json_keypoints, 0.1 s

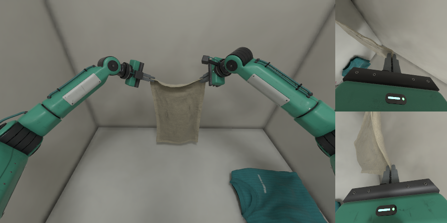R 786 -169 1357, 65 37 -66, 72 -1 70, 3. L 801 78 1355, 48 -73 -49, 44 -28 85, 3. Base. Head 0 38. Camera 145 0 1665, 79 0 -62, 0 -100 0
{"right": {"points": [707.5, -214.1, 1436.9, 777.4, -169.3, 1349.4, 793.8, -169.6, 1365.4]}, "left": {"points": [742.9, 164.9, 1413.1, 805.8, 74.3, 1364.4, 795.8, 80.7, 1344.9]}, "base": [0.0, 0.0, 0.000], "head": [-0.001, 0.659]}

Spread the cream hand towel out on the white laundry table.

{"right": {"points": [707.2, -214.1, 1436.9, 778.1, -169.4, 1350.5, 792.4, -169.6, 1364.4]}, "left": {"points": [742.7, 164.4, 1413.2, 805.0, 74.3, 1363.3, 796.3, 79.9, 1346.2]}, "base": [0.1, 0.0, 0.000], "head": [-0.001, 0.661]}
